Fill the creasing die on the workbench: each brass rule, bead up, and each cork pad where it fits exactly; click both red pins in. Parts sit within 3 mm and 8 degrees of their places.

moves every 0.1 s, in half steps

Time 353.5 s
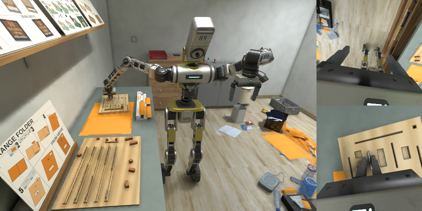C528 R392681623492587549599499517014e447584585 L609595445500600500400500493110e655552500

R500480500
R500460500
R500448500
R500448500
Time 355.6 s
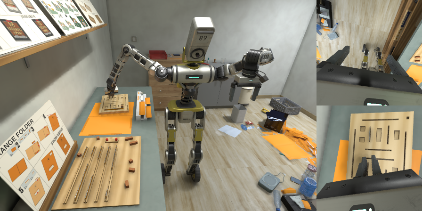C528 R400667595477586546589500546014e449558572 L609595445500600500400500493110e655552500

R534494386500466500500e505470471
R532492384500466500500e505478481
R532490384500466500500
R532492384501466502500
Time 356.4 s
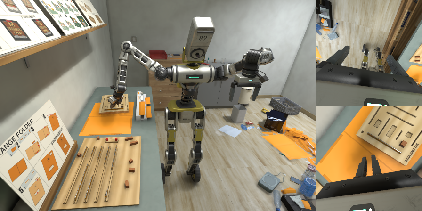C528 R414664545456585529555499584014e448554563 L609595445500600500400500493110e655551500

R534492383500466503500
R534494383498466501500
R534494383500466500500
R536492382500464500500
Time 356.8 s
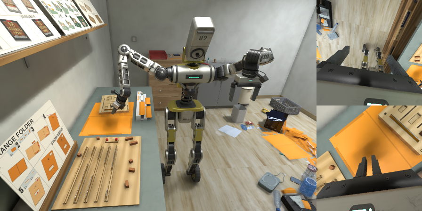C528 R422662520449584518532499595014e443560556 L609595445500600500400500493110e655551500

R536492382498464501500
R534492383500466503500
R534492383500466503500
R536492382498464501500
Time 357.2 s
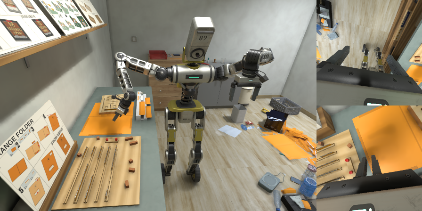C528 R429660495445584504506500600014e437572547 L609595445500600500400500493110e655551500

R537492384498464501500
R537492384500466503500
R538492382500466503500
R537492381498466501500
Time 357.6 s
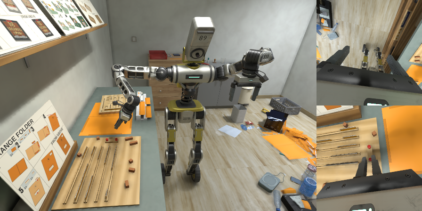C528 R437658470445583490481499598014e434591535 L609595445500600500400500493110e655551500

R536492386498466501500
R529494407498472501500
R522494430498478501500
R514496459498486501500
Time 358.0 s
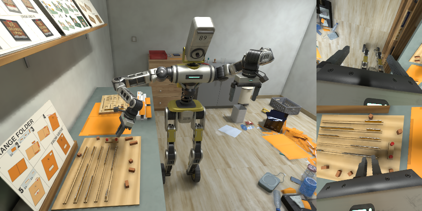C528 R443657449448583478461500592014e437607524 L609595445500600500400500493110e655551500

R507498482
R501500494
R500500497
hold
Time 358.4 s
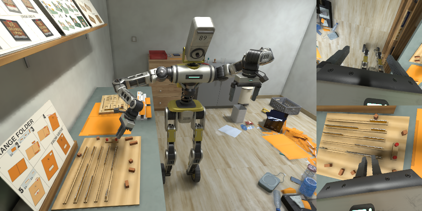C528 R444657447449583477459500591014e438608523 L609595445500600500400500493110e655551500

hold
hold
hold
Re501512504
R500500500500498500500e505528506
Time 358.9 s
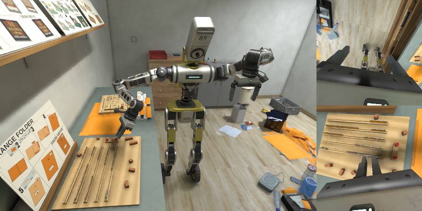C528 R444656447449583477459500591014e438609523 L609595445500600500400500493110e655551500

Re509540506
Re511542504
Re515550503
Re520556503
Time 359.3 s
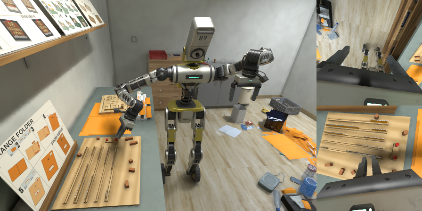C528 R444657447449583476458500591014e440618524 L609595445500600500400500493110e655552500

Re526560501
Re530562500
Re536564498
Re540562497
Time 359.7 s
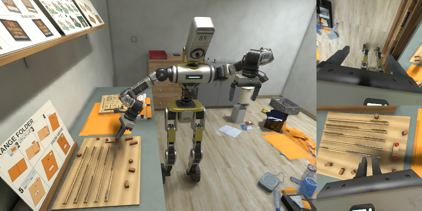C528 R444657447449583476458500591014e446631524 L609595445500600500400500493110e655552500

Re541554494
hold
hold
hold
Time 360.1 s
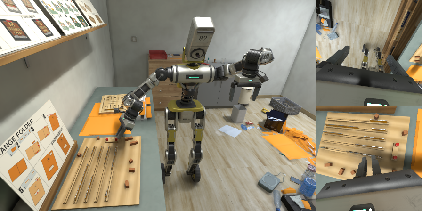C528 R444657447449583476458500591014e452638523 L609595445500600500400500493110e655551500

R513512513502502493505e498500507
R529526528506504485510e491496514
R547540545511504474500e483486523
R561552557514504466500e477480533
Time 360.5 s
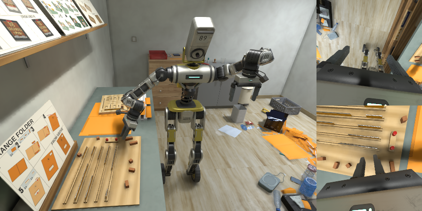C528 R452663454460590482460501592024e450637526 L609595445500600500400500493110e655552500

R569558563515504463500e477476535
R569556560516504465500e476474534
R555544549512504470500e479476526
R538532534509504478500e485480517
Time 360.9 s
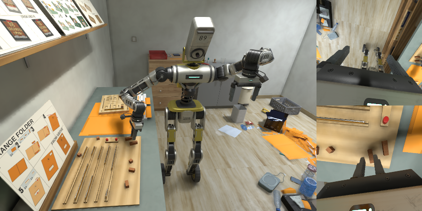C528 R464674465481598492463500593024e445632533 L609595445500600500400500493110e655552500

R521522517506502488500e492488509
R506514505e498498504
hold
R500502500
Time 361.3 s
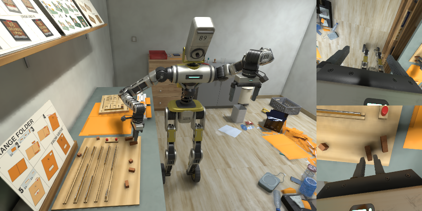C528 R466676466484599494463500593024e444631534 L609595445500600500400500493110e655552500

hold
hold
R492514496498502501500
R484528492
R488536494500502500500
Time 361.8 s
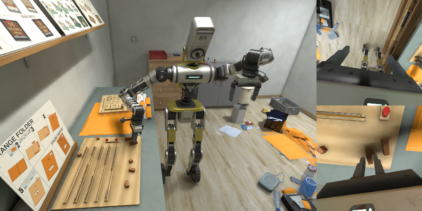C528 R464680465484598494464500593024e444632535 L609595445500600500400500493110e655552500

R496534498500502500500
R500522500
R500508500
hold
hold
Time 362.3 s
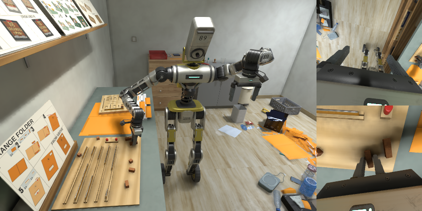C528 R464684465484598494465500594024e445633535 L609595445500600500400500493110e655552500

R500500500500500500475
hold
hold
hold
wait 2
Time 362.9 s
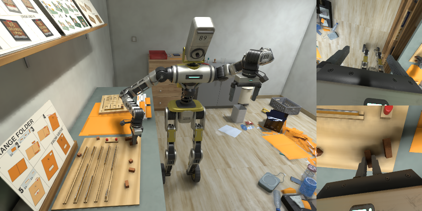C528 R464684465484598494465500594015e445633535 L609595445500600500400500493110e655552500

R498476501
R496450508500502500500
R486436534500514500500e474456522
R475438562500526500500e466440548
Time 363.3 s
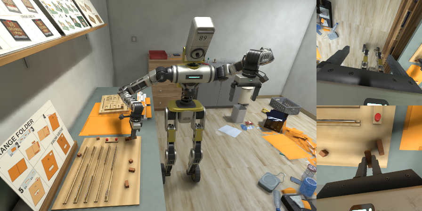C528 R462674470483598494472501596015e442628537 L609595445500600500400500493110e655551500

R469454582500530500500e483466573
R465478592502530499500e511512593
R460492599503532500500
R452498612503534500500e539524616
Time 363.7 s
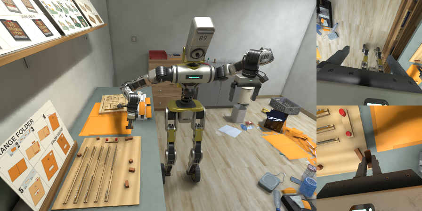C528 R454668490483599498494501600015e443628556 L609595445500600500400500493110e655552500

R450500622501538502500e549508626
R447502629501540502500e565506627
R447502629501540502500
R449502627503540500500e588514602
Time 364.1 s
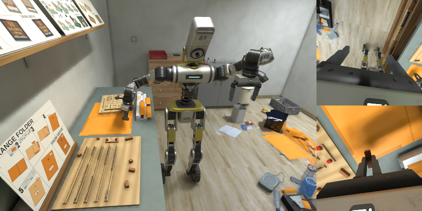C528 R443669516483599503522501598015e456630582 L609595445500600500400500493110e655551500

R449502627503540500500e588508586
R449502627503538500500
R450502629501538502500
R450502629500540500500
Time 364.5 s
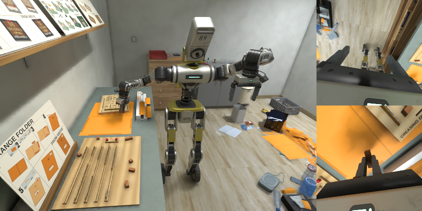C528 R433669543485599508549501587015e474630598 L609595445500600500400500493110e655552500

R449500627500540500500e564504531
R449500625501538502500e552512515
R452502625503538500500
R452502625502538499500
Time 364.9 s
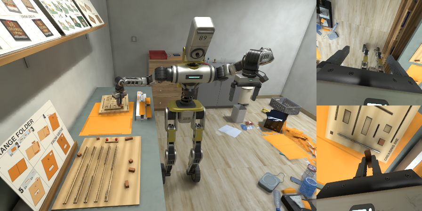C528 R422669570488599512571500570015e486630604 L609595445500600500400500494110e655551500

R452502625500540500500e512492509
R451502623501540502500e501498502
R451502623501538502500e487492500
R449500625503538500500e476498491
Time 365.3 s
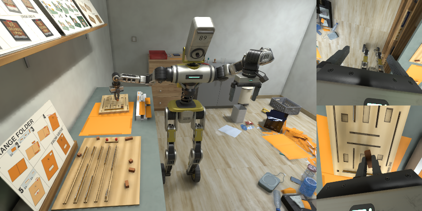C528 R412669596492599514588500547015e486628605 L609595445500600500400500493110e655551500

R451502623503538500500e463496488
R453510616503536500500e457486490
R459516604503534500500
R472528575501526502500
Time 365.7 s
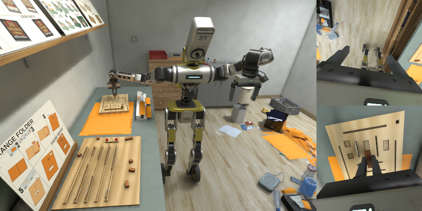C528 R403671620497599516597500523015e477625603 L609595445500600500400500493110e655552500

R483532543501518502500
R492524519
R497514502
R499508498
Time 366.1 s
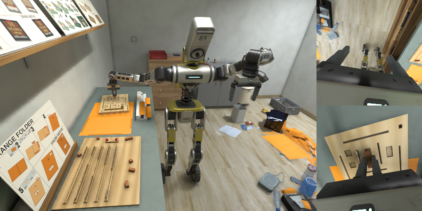C528 R401675623497599517598500517015e474625601 L609595445500600500400500493110e655552500

hold
hold
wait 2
R499508498490500497500
R498514497479498496500
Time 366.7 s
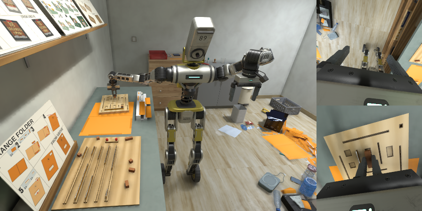C528 R401676623497599514598500518015e473625601 L609595445500600500400500493110e655552500

R496516498479500496500
R498514501488500497500
R500510500494500499500
R501506502
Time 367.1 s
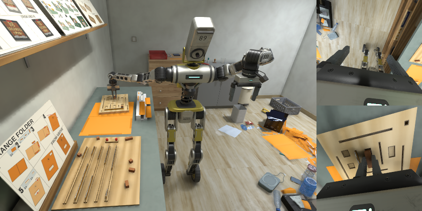C528 R401679623500600503598500518015e470624599 L609595445500600500400500493110e655552500

R503504500
hold
R504502502
hold
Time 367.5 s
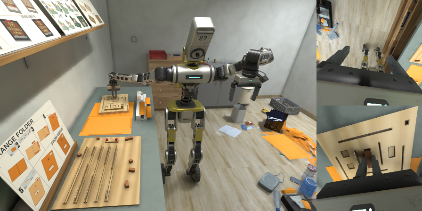C528 R401680623499600503598500518015e470624599 L609595445500600500400500493110e655552500

R501502504502500499500
R498504504506500501500
R498508501516500501500
R499510498522500503500
